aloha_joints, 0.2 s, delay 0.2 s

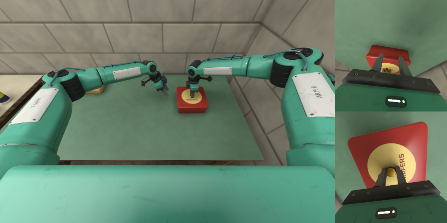R joints 93 24 -118 77 95 -68 -39, 681 -170 95, 2 -9 -100, -100 -1 -2, 27. L joints 81 22 -96 74 104 -57 -44, 681 6 123, 0 -47 -88, 100 0 0, 44. Torso joints 685. Base. Head 0 54. Camera 127 0 666, 58 0 -81, 0 -100 0
[1.407, 0.384, -1.669, 1.291, 1.808, -0.998, -0.775, 0.40, 1.627, 0.419, -2.053, 1.341, 1.655, -1.195, -0.675, 0.25, 0.685, 0.000, 0.000, 0.000, 0.002, 0.949]

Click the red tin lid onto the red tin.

[1.405, 0.378, -1.666, 1.277, 1.813, -1.004, -0.784, 0.40, 1.590, 0.405, -2.056, 1.308, 1.646, -1.176, -0.687, 0.00, 0.684, 0.000, 0.000, 0.000, 0.003, 0.948]
